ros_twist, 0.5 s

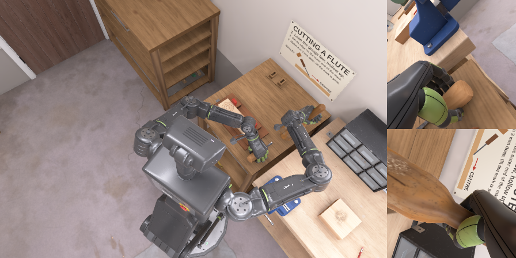R 653 -305 1023, 27 -79 -55, 88 43 -19, 0, tips 14 45 120, 21 48 125, 4 44 122, -12 47 122, -28 49 109. L 387 -153 874, 4 -3 -100, 35 94 -1, 36, tips 15 -19 124, 21 -71 125, 4 -70 125, -13 -70 121, -28 -70 109. Base. Camera -173 -203 2278, 33 26 -91, 59 -81 -2

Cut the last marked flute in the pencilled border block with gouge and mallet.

right_twist: {linear: {x: 0.000, y: 0.000, z: 0.000}, angular: {x: 0.00, y: 0.00, z: 0.00}}
right_gripper: {position: 0.000}
right_thumb: {thumb_x: 0.001, thumb_y: -0.001, thumb_z: 0.002}
right_index: {index_x: 0.000, index_y: 0.000, index_z: 0.000}
right_middle: {middle_x: 0.000, middle_y: 0.000, middle_z: 0.000}
right_ring: {ring_x: 0.000, ring_y: 0.000, ring_z: 0.000}
right_little: {little_x: 0.000, little_y: 0.000, little_z: 0.000}
left_twist: {linear: {x: 0.000, y: 0.000, z: 0.000}, angular: {x: 0.00, y: 0.00, z: 0.00}}
left_gripper: {position: 0.018}
left_thumb: {thumb_x: 0.006, thumb_y: -0.064, thumb_z: -0.022}
left_index: {index_x: -0.002, index_y: 0.030, index_z: -0.010}
left_middle: {middle_x: 0.002, middle_y: 0.015, middle_z: -0.006}
left_ring: {ring_x: 0.000, ring_y: 0.012, ring_z: 0.000}
left_little: {little_x: 0.000, little_y: 0.004, little_z: 0.000}
cmd_vel: {linear: {x: 0.000, y: 0.000}, angular: {z: 0.000}}
